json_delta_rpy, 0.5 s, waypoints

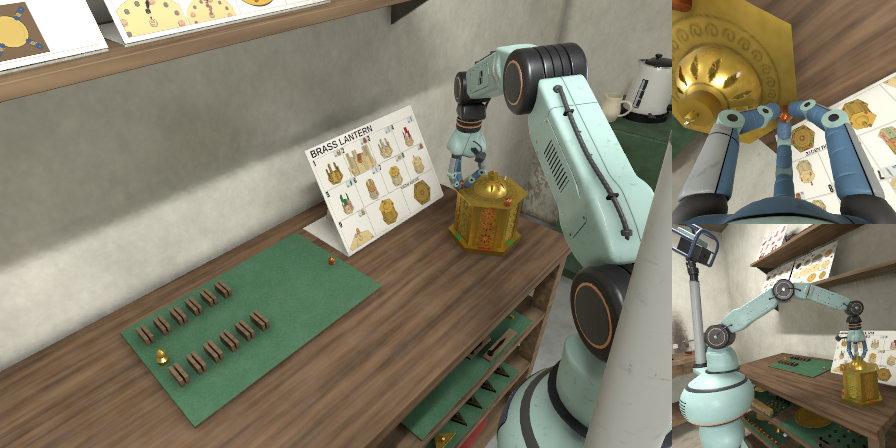R 497 -418 966, 0 0 -100, 91 41 0, 12, tips 0 -13 146, 13 6 146, -11 7 146. Base. Camera -62 533 1587, 61 -55 -57, -69 -72 -5

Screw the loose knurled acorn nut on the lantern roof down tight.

{"arm": {"position": {"x": -0.4, "y": 0.3, "z": 0.9}, "rotation": {"roll": -0.3, "pitch": -0.1, "yaw": -66.3}, "grip": 0.00, "thumb": {"thumb_x": 0.0, "thumb_y": 15.7, "thumb_z": -9.0}, "index": {"index_x": -23.0, "index_y": -9.0, "index_z": -15.0}, "middle": {"middle_x": 19.0, "middle_y": -13.8, "middle_z": -14.0}}, "base": {"forward": 0.1, "left": -0.1, "turn_left": 0.0}}
